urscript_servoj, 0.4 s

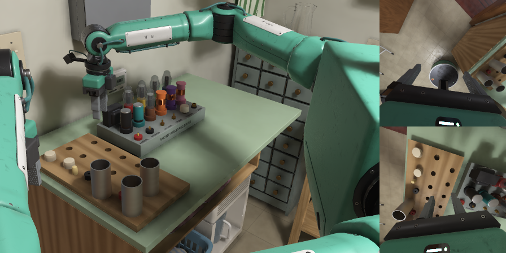R joints 95 50 -101 81 -86 84 32, 674 -375 1067, 1 0 -100, -3 -100 0, 42. L joints 92 31 -80 91 -88 101 -120, 623 135 1165, 0 0 -100, 0 -100 0, 110. Torso joints 730. Base. Camera 310 555 1572, 9 -87 -49, -99 -14 6
servoj([1.6631, 0.8724, -1.7559, 1.4111, -1.4957, 1.4590, 0.5606]) # right
rq_move(157) # right
servoj([1.6017, 0.5469, -1.4020, 1.5923, -1.5414, 1.7553, -2.0909]) # left
rq_move(0) # left
set_torso([0.730])
set_base([0.000, 0.000, 0.0000])

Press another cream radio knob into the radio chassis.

servoj([1.6011, 0.6412, -1.7434, 1.2000, -1.5046, 1.4267, 0.6474]) # right
set_base([0.000, 0.000, -0.0001])
